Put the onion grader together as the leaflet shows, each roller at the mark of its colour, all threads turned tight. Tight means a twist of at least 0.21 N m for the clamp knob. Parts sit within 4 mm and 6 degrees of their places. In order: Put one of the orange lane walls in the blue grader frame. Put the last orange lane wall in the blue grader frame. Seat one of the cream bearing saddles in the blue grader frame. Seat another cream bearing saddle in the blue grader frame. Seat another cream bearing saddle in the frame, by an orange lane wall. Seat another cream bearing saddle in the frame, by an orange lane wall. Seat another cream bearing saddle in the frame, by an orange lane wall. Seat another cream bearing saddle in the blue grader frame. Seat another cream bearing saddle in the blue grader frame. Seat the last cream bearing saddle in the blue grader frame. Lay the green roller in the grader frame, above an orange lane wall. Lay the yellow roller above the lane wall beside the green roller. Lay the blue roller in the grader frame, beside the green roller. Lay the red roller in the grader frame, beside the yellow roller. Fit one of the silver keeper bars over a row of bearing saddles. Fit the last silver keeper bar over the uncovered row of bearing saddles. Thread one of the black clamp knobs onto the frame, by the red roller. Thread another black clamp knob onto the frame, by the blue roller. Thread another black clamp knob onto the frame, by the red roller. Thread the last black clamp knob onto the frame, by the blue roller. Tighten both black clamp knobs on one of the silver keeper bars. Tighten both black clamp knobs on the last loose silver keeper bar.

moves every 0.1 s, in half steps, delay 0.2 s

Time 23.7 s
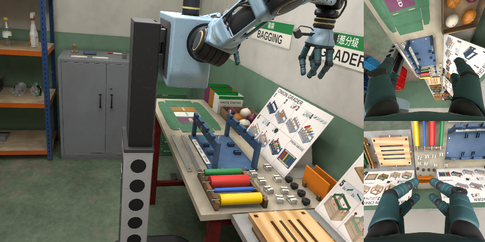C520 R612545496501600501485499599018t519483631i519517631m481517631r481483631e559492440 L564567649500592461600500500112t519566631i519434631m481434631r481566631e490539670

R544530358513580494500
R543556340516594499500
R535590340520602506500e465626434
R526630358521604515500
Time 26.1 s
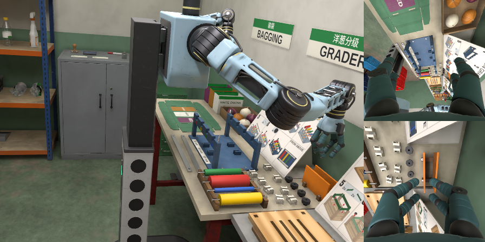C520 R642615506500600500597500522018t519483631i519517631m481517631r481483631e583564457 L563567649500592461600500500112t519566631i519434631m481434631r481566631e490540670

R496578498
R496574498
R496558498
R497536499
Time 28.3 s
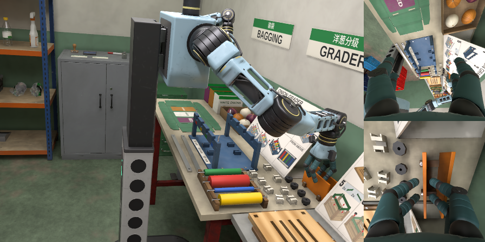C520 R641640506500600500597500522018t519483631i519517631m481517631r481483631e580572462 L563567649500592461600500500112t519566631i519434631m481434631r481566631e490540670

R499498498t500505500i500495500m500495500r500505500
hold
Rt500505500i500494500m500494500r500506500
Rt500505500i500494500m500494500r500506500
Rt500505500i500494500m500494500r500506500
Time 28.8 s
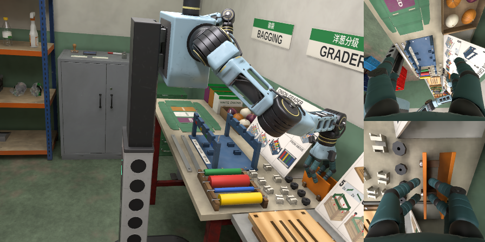C520 R641640506500600500597500522011t519487631i519514631m481514631r481486631e580572462 L564567649500592461600500500112t519566631i519434631m481434631r481566631e490540670

Rt500505500i500494500m500494500r500506500
Rt500501499i500498499m500498499r500502499
Rt500510494i500483491m500483491r500516491
Rt500520488i500470480m500470480r500530480
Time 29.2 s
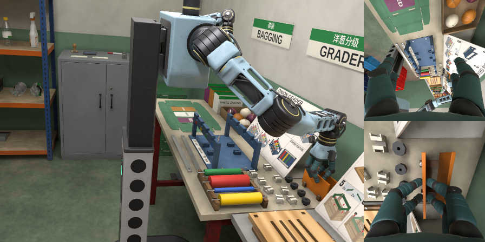C520 R641640506500600500597500522003t519491632i519510632m481510632r481491632e580572462 L563567649500592461600500500112t519566631i519434631m481434631r481566631e490540670

Rt500525484i500463472m500463472r500537472
Rt500524485i500464473r500536473
hold
Rt500523486
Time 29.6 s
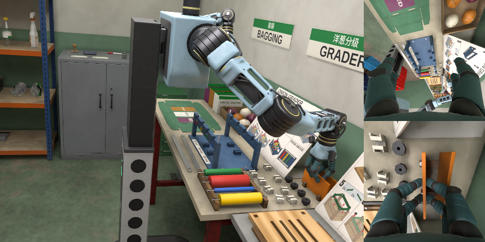C520 R641640506500600500597500522000t519492630i519508631m481508631r481492631e580572462 L564567649500592461600500500112t519566631i519434631m481434631r481566631e490540670

hold
R499494498
R499482498
R499470498
R498462497
R494448502
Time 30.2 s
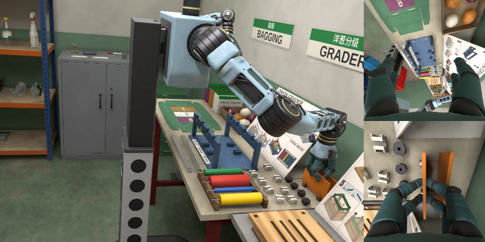C520 R641637506500600500597500522000t519492630i519508631m481508631r481492631e580571461 L564567649500592461600500500112t519566631i519434631m481434631r481566631e490540670

R488428508501496502500
R479414516503490501500
R472414523504484502500
R461420532506478501500
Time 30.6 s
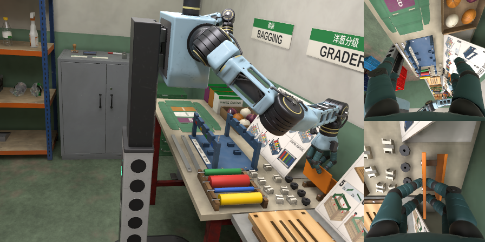C520 R640627508500600501597500524000t519492630i519508631m481508631r481492631e580569458 L564567649500592461600500500112t519566631i519434631m481434631r481566631e490540670

R448420545507472503500
R432418560508462502500e507484493
R416416577511454502500
R401420590514446500500
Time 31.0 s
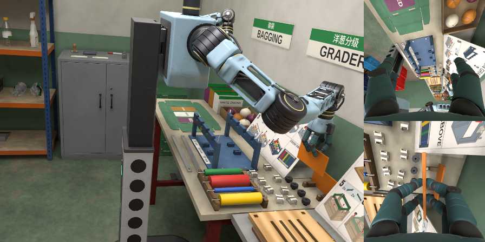C520 R633614515500600504592499538000t519492630i519508631m481508631r481492631e581566456 L564567649500592461600500500112t519566631i519434631m481434631r481566631e490540670

R392424598516440499500
R388434603518436498500
R384444605517434496500
R382456609518434495500
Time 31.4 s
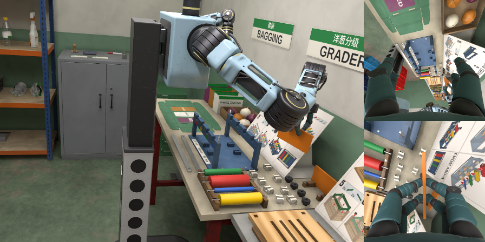C520 R616601530498599512575494565000t519492630i519508631m481508631r481492631e583566458 L563567649500592461600500500112t519566631i519434631m481434631r481566631e490540670

R380464610520432494500
R378474611519432493500
R376484610521432492500
R374498611521432489500
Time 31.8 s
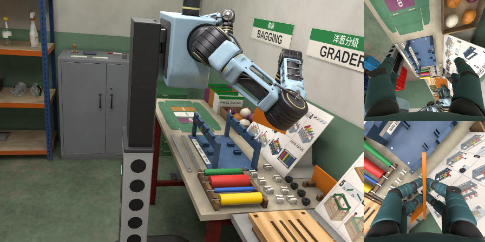C520 R598595549496598520546484587000t519492630i519508631m481508631r481492631e585568467 L564567649500592461600500500112t519566631i519434631m481434631r481566631e490540670

R377514612523434488500
R382532606522436486500
R392552598520442487500
R407564581519452488500
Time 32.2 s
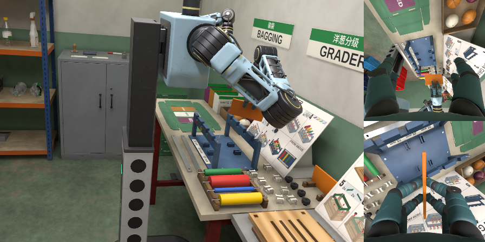C520 R578597568494595529509472595000t519492630i519508631m481508631r481492631e586572481 L563567649500592461600500500112t519566631i519434631m481434631r481566631e490540670

R429570560513464491500t500522487
R449570539510474494500
R467568526508482495500
R479568516
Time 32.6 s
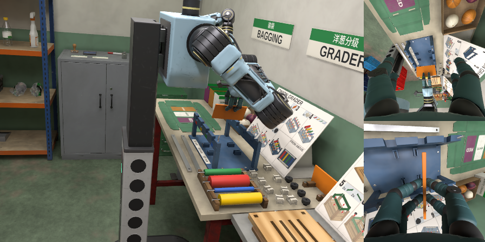C520 R565608580492594534485465592000t519492630i519508631m481508631r481492631e583577488 L563567649500592461600500500112t519566631i519434631m481434631r481566631e490540670

R487566509503494498500
R490568504502496499500
R496576500
R497576499
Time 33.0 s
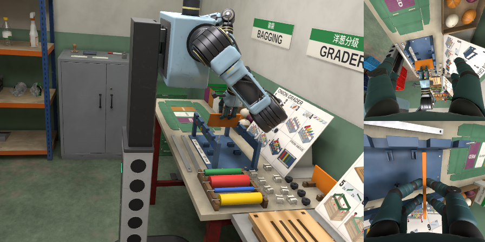C520 R563619582492593536480463591000t519492630i519508631m481508631r481492631e580580488 L563567649500592461600500500112t519566631i519434631m481434631r481566631e490540670

R498570497
R498554497
R498536497
hold
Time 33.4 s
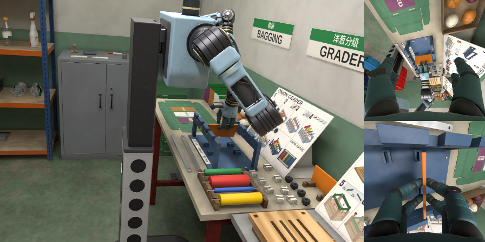C520 R563631582491593536479463591000t519492630i519508631m481508631r481492631e577583486 L563567649500592461600500500112t519566631i519434631m481434631r481566631e490540670

R498508497
hold
hold
hold
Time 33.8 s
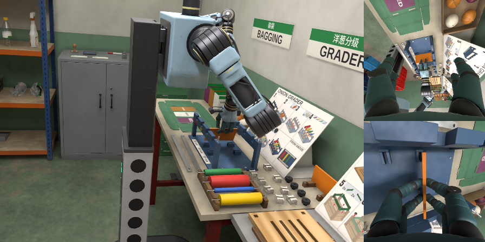C520 R563633582491593536480463591000t519492630i519508631m481508631r481492631e576584486 L563567649500592461600500500112t519566631i519434631m481434631r481566631e490540670

R498506497504500500500
R498514494506500498500
R499516491
R500512488
R500506488
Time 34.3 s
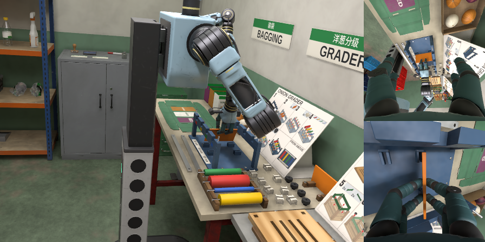C520 R563635582492592538479461590000t519492630i519508631m481508631r481492631e575584484 L563567649500592461600500500112t519566631i519434631m481434631r481566631e490540670

R501504490499500498500
R499500498486500497500
R495498510474500493500
R493496523461500491500
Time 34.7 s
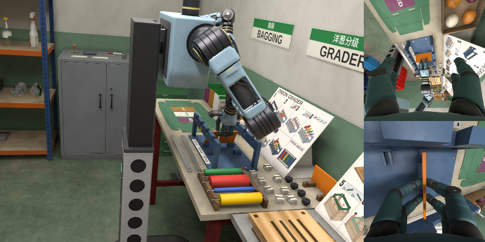C520 R563636580492592538479461590000t519492630i519508631m481508631r481492631e575584484 L563567649500592461600500500112t519566631i519434631m481434631r481566631e490540670

R491496527456500490500
R494496520464500492500
R495496510
hold
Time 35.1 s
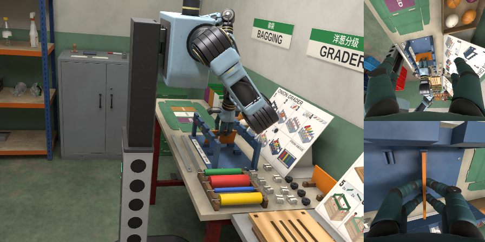C520 R562636584496598518478482596000t519492630i519508631m481508631r481492631e576582500 L563567650500592461600500500112t519566631i519434631m481434631r481566631e490540670

R498498497499500498500t500521488i500464472m500464472r500536473
hold
hold
hold
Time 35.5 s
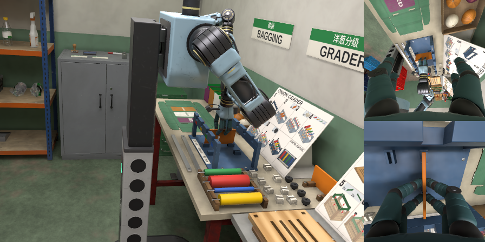C520 R562636584498599512478488597000t519492630i519508630m481508631r481492631e576582502 L563567649500592461600500500112t519566631i519434631m481434631r481566631e490539670

R497506502494500499500
R496512505488500496500
R496516509483500496500
R496514509482500495500
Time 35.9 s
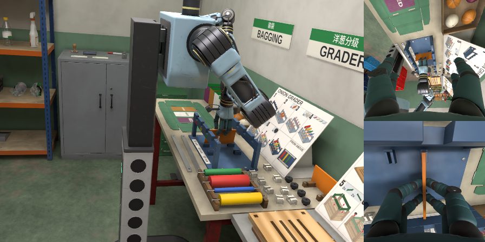C520 R562637585499600510478490597000t519492630i519507630m481508631r481492631e575582504 L563567649500592461600500500112t519566631i519434631m481434631r481566631e490540670

R497510507
R497504502493500497500
hold
hold
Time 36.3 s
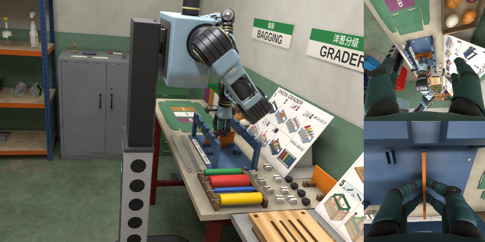C520 R561639586501600502478498597000t519492630i519507630m481508631r481492631e573581510 L563567650500592461600500500112t519566631i519434631m481434631r481566631e490540670

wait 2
Rt500516492i500471481m500471481r500529481
Rt500506498i500489495m500489495r500511495
Rt500499500i500501500m500501500r500499500
Rt500497500i500503500m500503500r500497500
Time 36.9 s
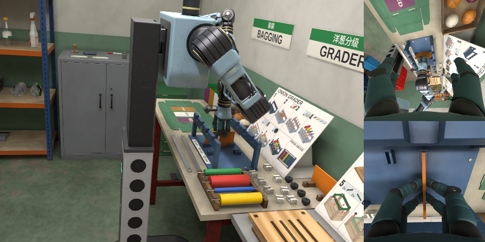C520 R561639586501600501478499597001t519491630i519508631m481508631r481492631e573581510 L563567649500592461600500500112t519566631i519434631m481434631r481566631e490540670

Rt500495500i500505500m500505500r500495500
Rt500493500i500508500m500507500r500492500
hold
Rt500497501i500504500r500496500
hold
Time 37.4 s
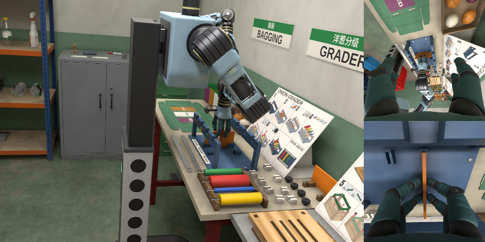C520 R561639586501600501478499597013t519485630i519514631m481514631r481485631e573581510 L563567649500592461600500500112t519566631i519434631m481434631r481566631e490540670

hold
hold
hold
R499496498
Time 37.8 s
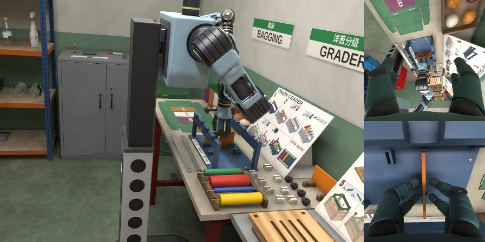C520 R561639586501600501478499597017t519483631i519517631m481517631r481483631e573581510 L563567649500592461600500500112t519566631i519434631m481434631r481566631e490540670

R498480497
R500462496500498500500
R508442490500496500500e522480498
R520428483500490500500
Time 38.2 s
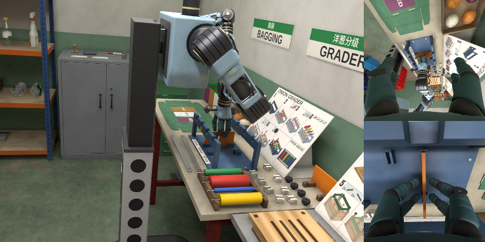C520 R561638586501600501478499597017t519483631i519517631m481517631r481483631e574580510 L563567649500592461600500500112t519566631i519434631m481434631r481566631e490540670

R541414464500478500500
R564404445500466500500
R586402426500456500500
R600408415497450499500
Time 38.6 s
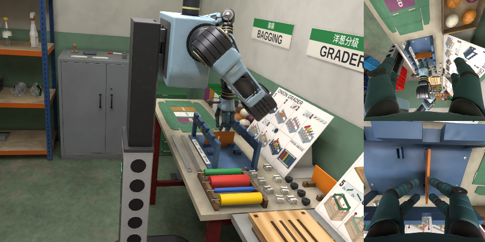C520 R566626583501600502470498595017t519483631i519517631m481517631r481483631e581575505 L563567649500592461600500500112t519566631i519434631m481434631r481566631e490540670

R609418407497444499500
R616426402497442499500
R619436400497440499500
R621444396497438499500
